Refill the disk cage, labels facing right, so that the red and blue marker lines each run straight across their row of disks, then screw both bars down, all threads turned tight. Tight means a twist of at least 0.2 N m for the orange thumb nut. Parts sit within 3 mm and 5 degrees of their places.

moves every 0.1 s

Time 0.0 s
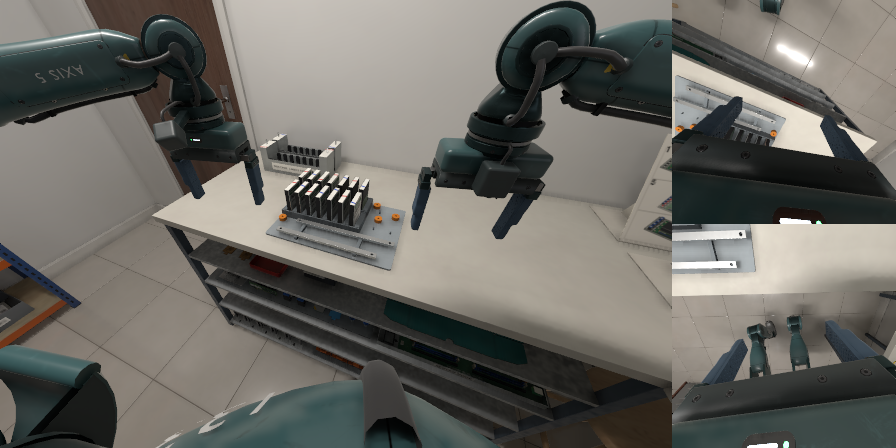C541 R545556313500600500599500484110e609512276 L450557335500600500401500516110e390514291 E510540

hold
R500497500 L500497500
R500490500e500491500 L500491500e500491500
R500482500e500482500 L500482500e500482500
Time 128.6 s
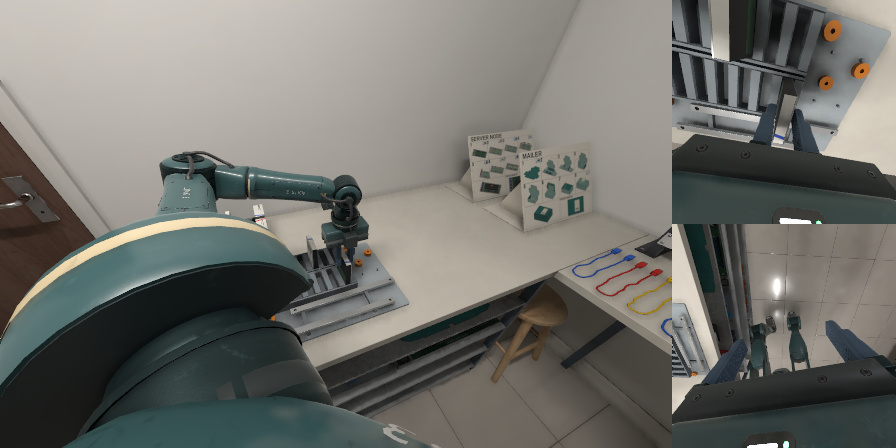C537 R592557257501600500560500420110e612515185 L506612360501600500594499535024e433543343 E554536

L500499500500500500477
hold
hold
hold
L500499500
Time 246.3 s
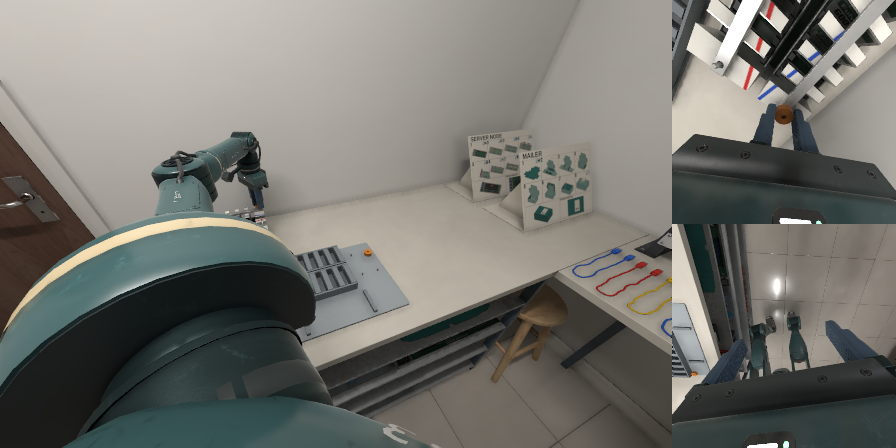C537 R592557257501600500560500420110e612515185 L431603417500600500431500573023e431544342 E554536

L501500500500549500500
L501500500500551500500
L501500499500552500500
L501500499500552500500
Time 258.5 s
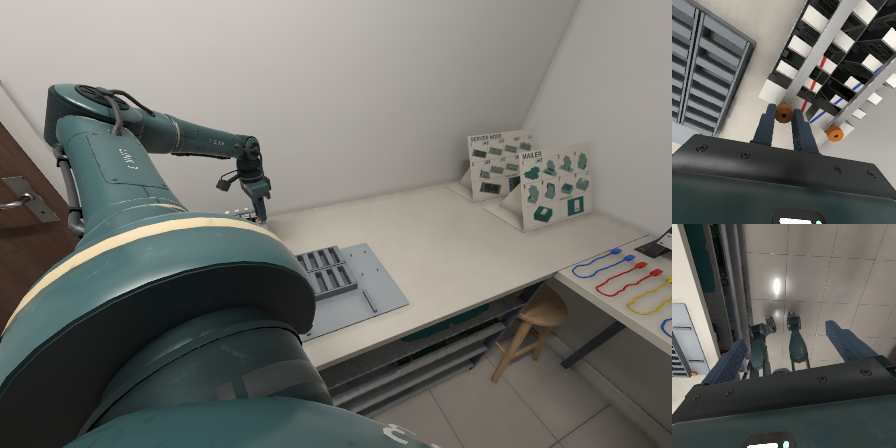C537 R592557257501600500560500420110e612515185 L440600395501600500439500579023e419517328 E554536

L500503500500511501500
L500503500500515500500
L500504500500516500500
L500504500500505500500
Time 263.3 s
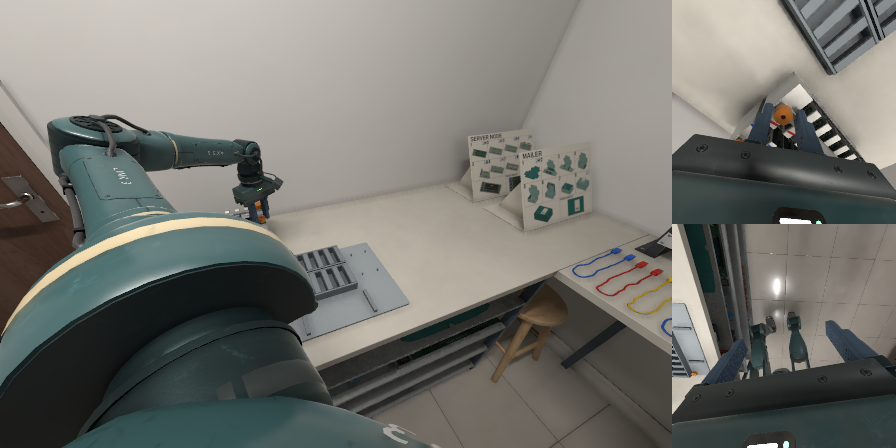C537 R592557257501600500560500420110e612514185 L440602395500600500455500411031e414525327 E554536

L500500500500446500500
L500500500500447500500
L500499500500447500500
L500500500500447500500
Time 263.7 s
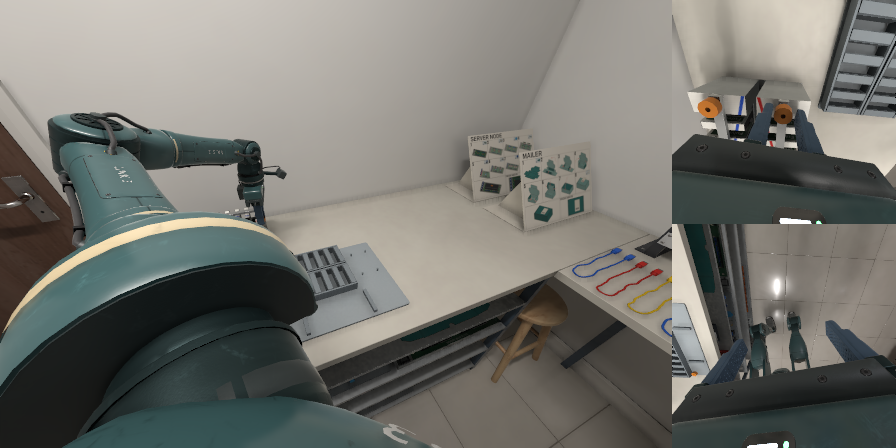C537 R592557257501600500560500420110e612514185 L440602395500600500532500405031e415525328 E554536

L500500500500447500500
L500500500500446500500e500499500
L500500501500446500500
L500500501500446500500
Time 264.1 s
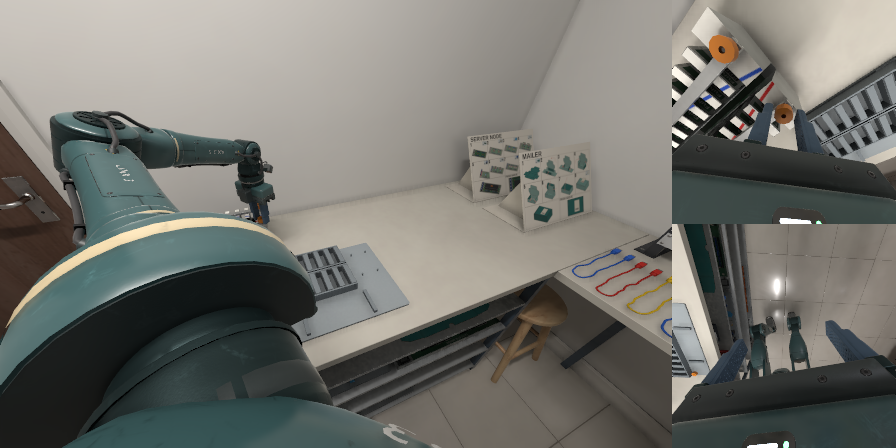C537 R592557257501600500560500420110e612515185 L440603395500600499591499458031e415524328 E554536

L500500500500446500500
L500499500501446500500
L500500499500447500500
L500500500500447500500e501498500
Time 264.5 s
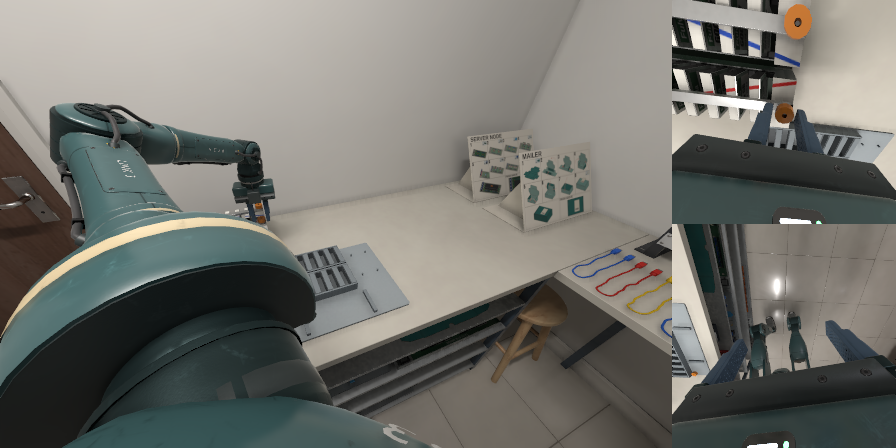C537 R592557257501600500560500420110e612515185 L440603395500600500596500527031e416522328 E554536

L500500501500447500500
L500500500500446500500
L500500500500446500500
L500500500500447500500
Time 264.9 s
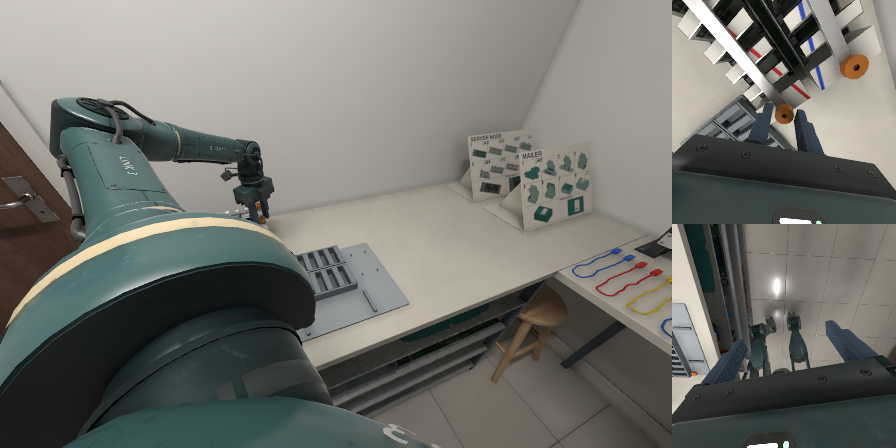C537 R592557257501600500560500420110e612515185 L440603395500600500548500588031e417520329 E554536

L500500500500446500500e501498500
L500500500500446500500
L500500500500446500500
L500500500500450500500
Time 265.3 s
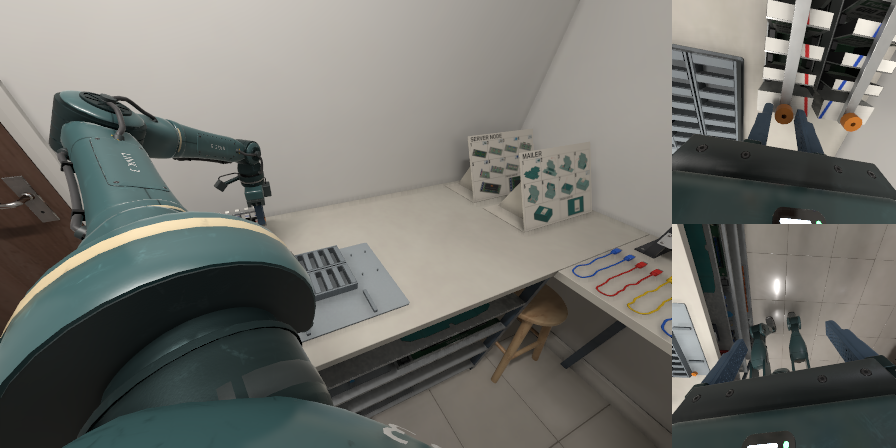C537 R592557257501600500560500420110e612515185 L440603395500600500461500592031e418519329 E554536

L500500500500468500500
hold
hold
hold
L500500500500500500469
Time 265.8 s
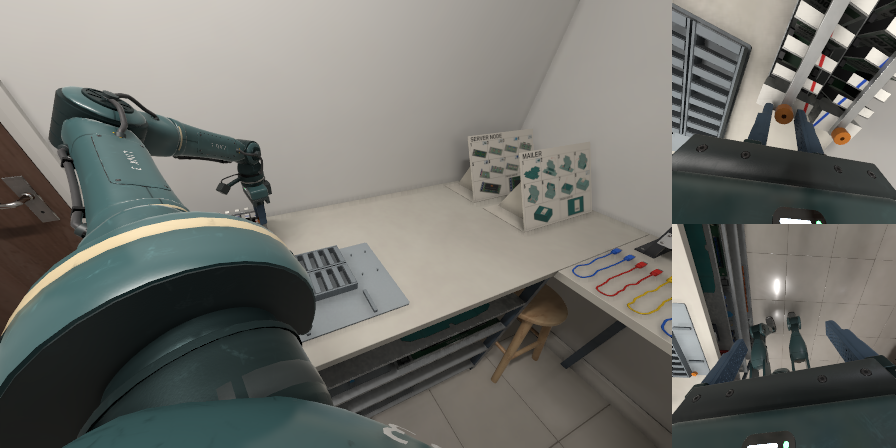C537 R592557257501600500560500420110e612515185 L440603395500600500444500583031e419518329 E554536

hold
hold
hold
L500500500500512500500
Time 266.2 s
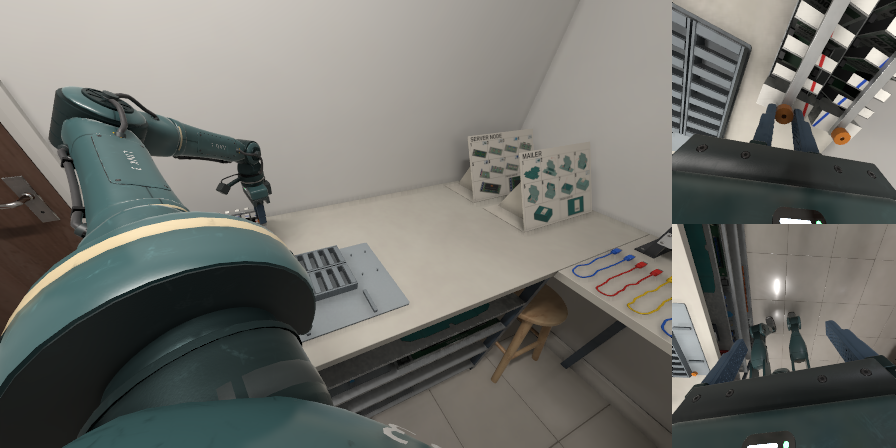C537 R592557257501600500560500420110e612515185 L440603395500600500444500583023e419518329 E554536

L500500500500534500500
L500500500500549500500
L500500500500553500500e495507498
L500500500500554500500
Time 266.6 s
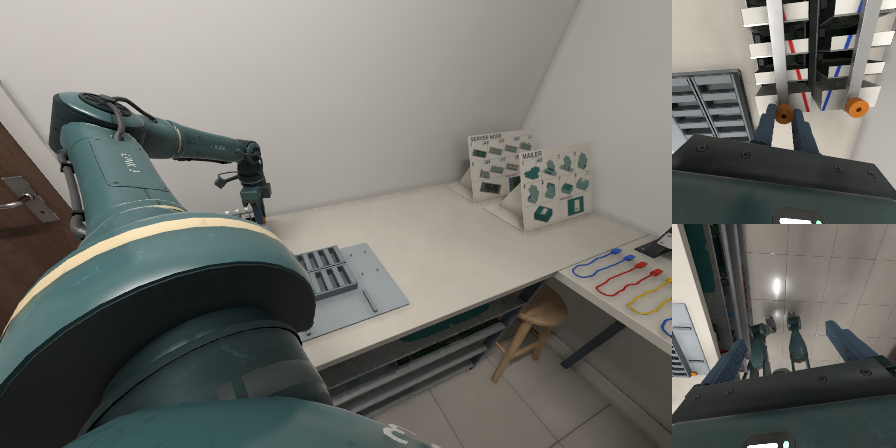C537 R592557257501600500560500420110e612515185 L440603395500600500503500600023e418519329 E554536

L500500499500554500500
L500500499500554500500
L500500499500553500500
L500500499500553500500
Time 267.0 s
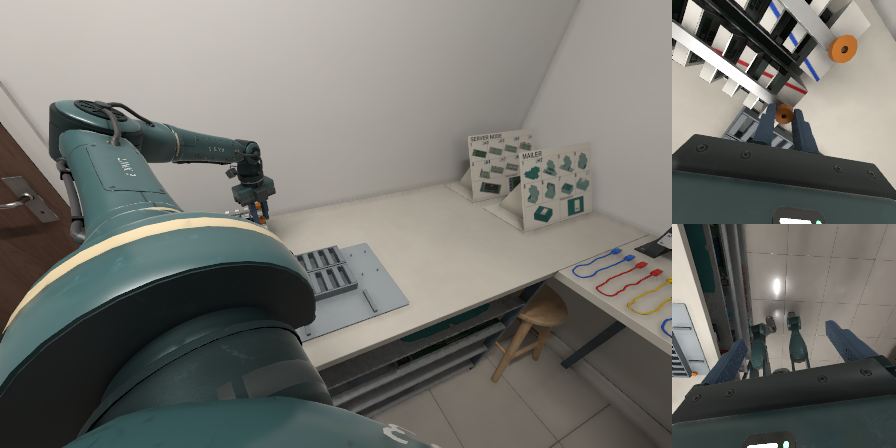C537 R592557257501600500560500420110e612515185 L440603395500600500575500566023e417521328 E554536

L500500499500553500500
L500500499500554500500e497506499
L500500499500554501500
L500500499500553501500
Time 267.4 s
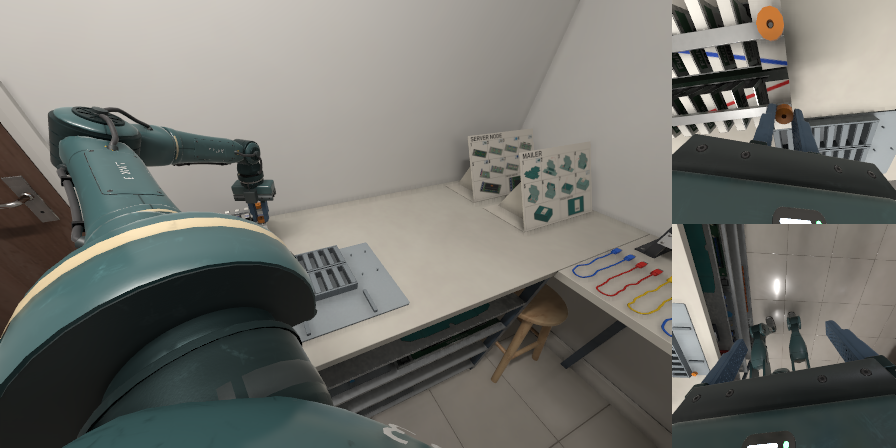C537 R592557257501600500560500420110e612515185 L440602395500600500600500492023e416523328 E554536

L500500499500553500500
L500500499500554500500
L500500499500554501500
L500500499500553501500
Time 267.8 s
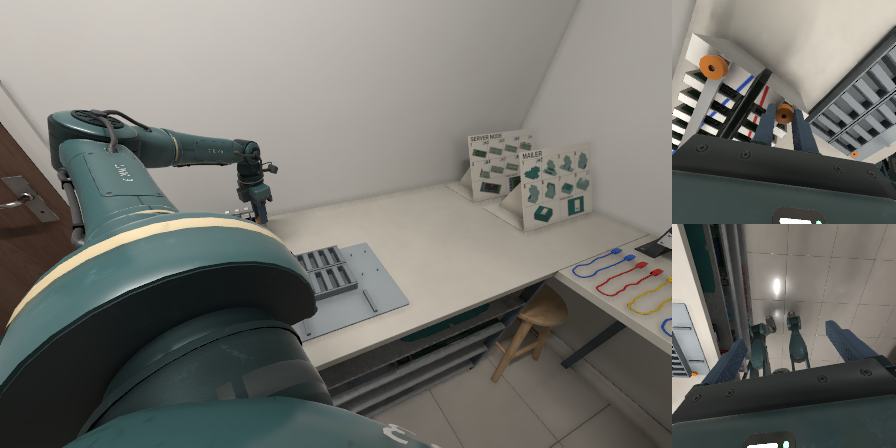C537 R592557257501600500560500420110e612515185 L440602395501600500564500423023e415524328 E554536

L500500499500554501500e497505498
L500500499500554500500
L500500499500554500500
L500500499500554500500
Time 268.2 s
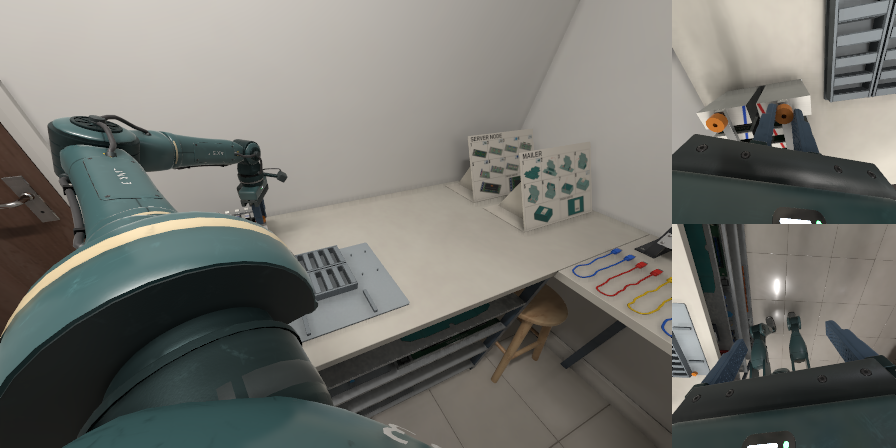C537 R592557257501600500560500420110e612515185 L440603395500600500498500400023e415526327 E554536

L500500499500553500500
L500500499500554500500
L500500499500554500500
L500500499500554500500
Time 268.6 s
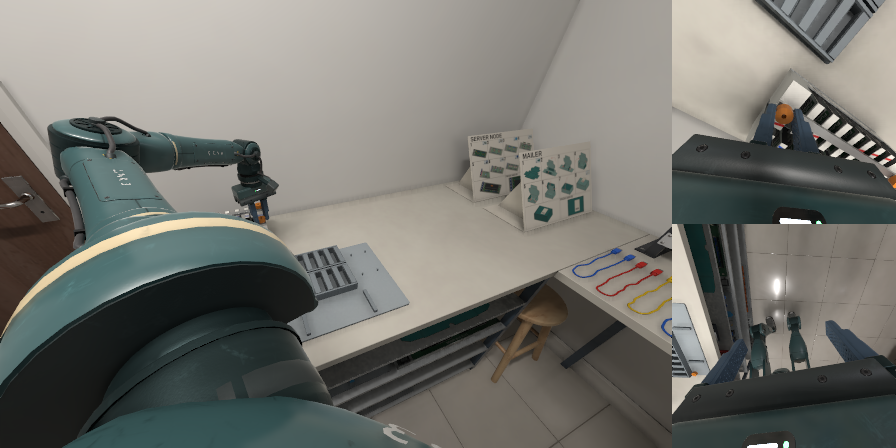C537 R592557257501600500560500420110e612515185 L440603395500600500427500431023e414526327 E554536

L500500499500555500500e498504499
L500500499500542500500
L500500499500520500500
L500500499500505500510
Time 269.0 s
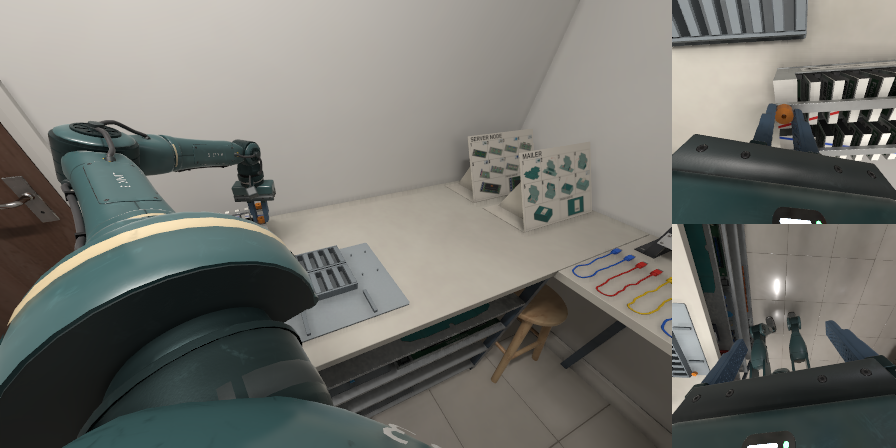C537 R592557257501600500560500420110e612515185 L440603395500600500400500492023e414527327 E554536

L500500499500500500508
hold
hold
L500500500500488500500
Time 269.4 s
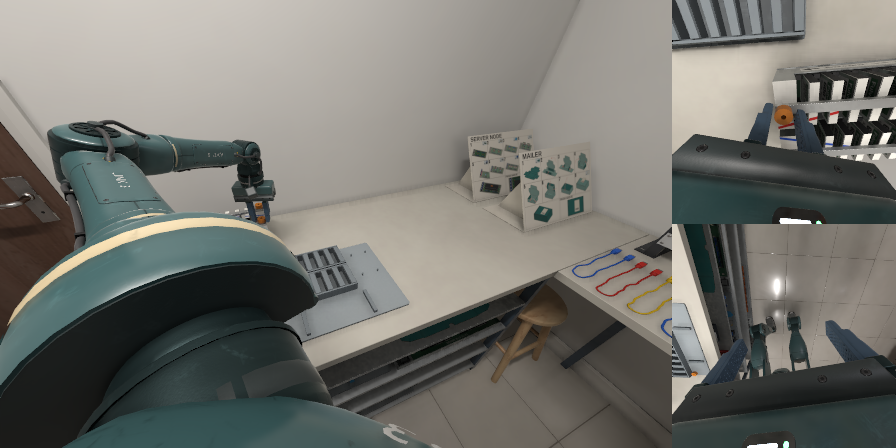C537 R592557257501600500560500420110e612515185 L440603395500600500400500493031e414527327 E554536

L500500500500467500500
L500500501500451500500
L500500501500447500500
L500500500500446500500e500500500
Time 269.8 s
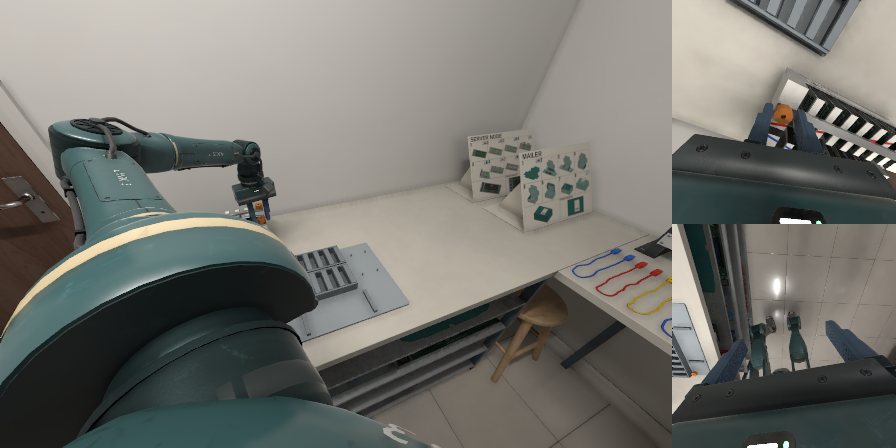C537 R592557257501600500560500420110e612515185 L440603395500600500417500444031e414526328 E554536

L500499500500446500500
L500500500500447500500
L500500500500447500500
L500500500500446500500
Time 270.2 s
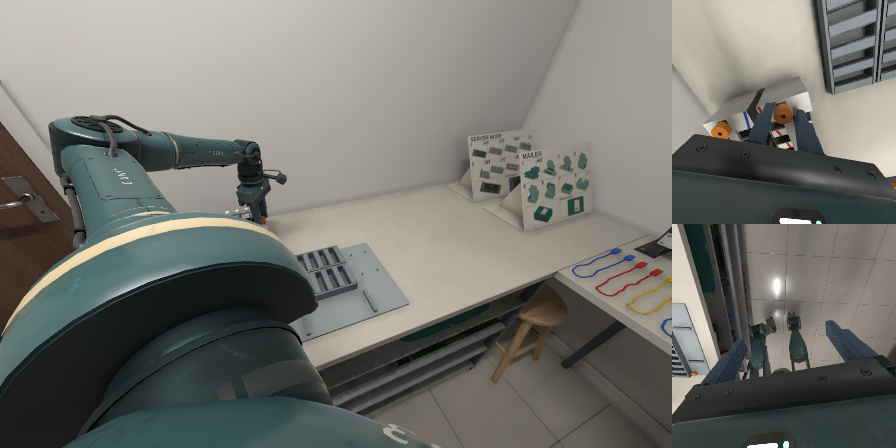C537 R592557257501600500560500420110e612515185 L440603395500600500492500400031e415525328 E554536

L500500500500446500500
L500500500500447500500e500499499
L500500500500447500500
L500500500500446500500
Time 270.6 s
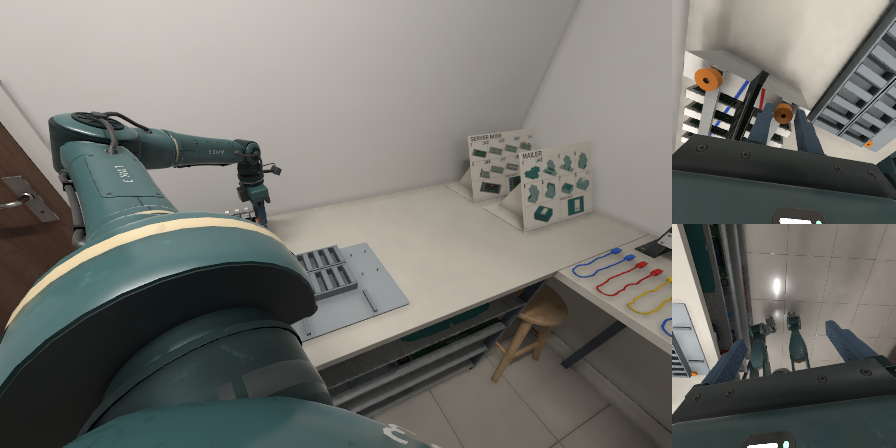C537 R592557257501600500560500420110e612515185 L440603395500600499559499419031e415524328 E554536

L500499500500446500500
L500499500500446500500
L500500500500446500500e500499500
L500501500500446500500
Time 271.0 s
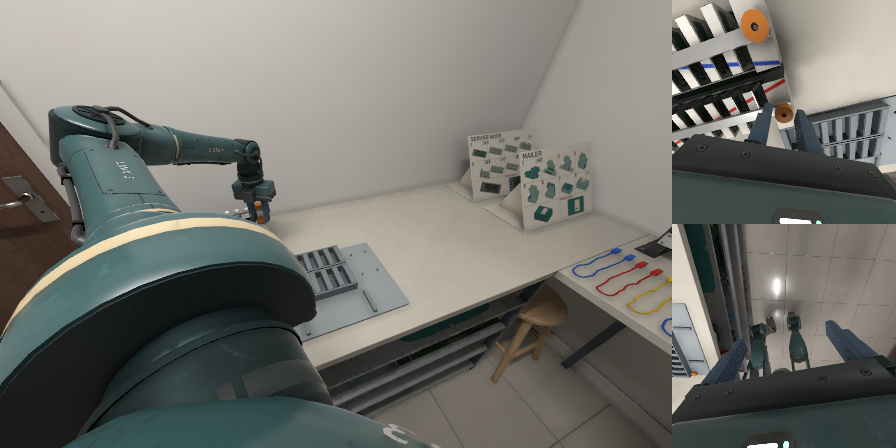C537 R592557257501600500560500420110e612514185 L440602395500600500600500497031e416523328 E554536

L500501500500446500500
L500500500500446500500
L500499500500447500500
L500499500500447500500e501499501
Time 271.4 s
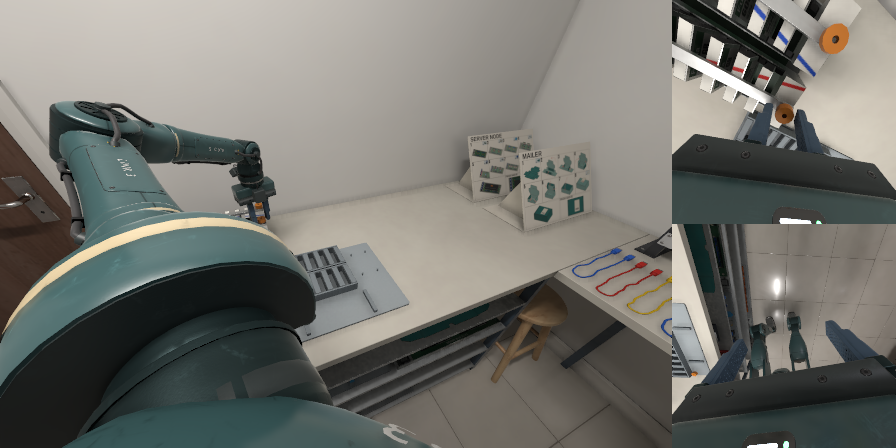C537 R592557257501600500560500420110e612515185 L440603395501600500571500570031e417521328 E554536

L500500500500447500500
L500501500500446500500
L500500500500446500500
L501499500500447500500
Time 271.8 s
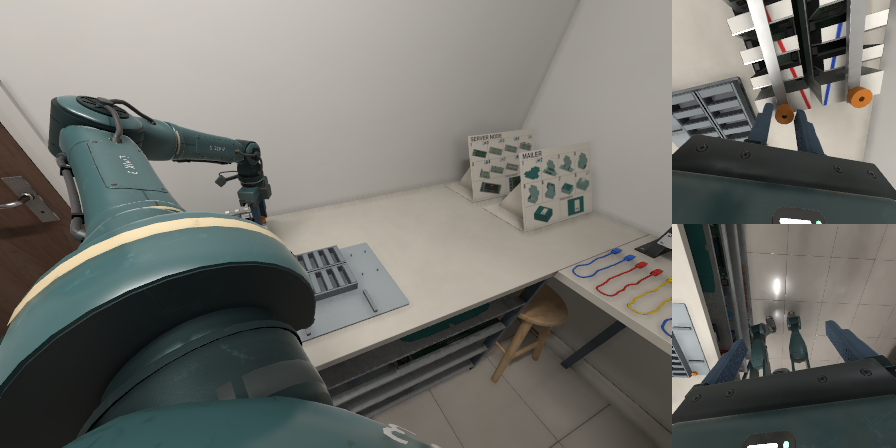C537 R592557257501600500560500420110e612515185 L440603395500600500500500600031e418519329 E554536

L500500500500446500500
L500500500500459500500
L500500500500480500500
L500500500500494500500
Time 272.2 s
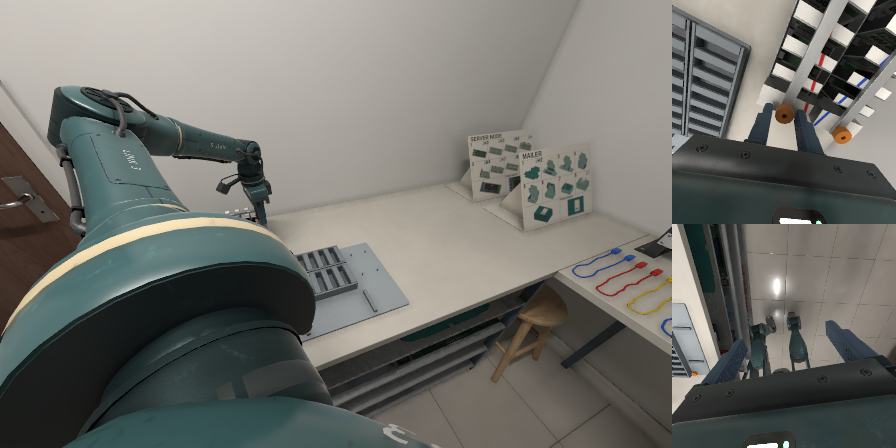C537 R592557257501600500560500420110e612515185 L440603395500600500446500584031e419517329 E554536

hold
hold
L500500500500501500469
hold
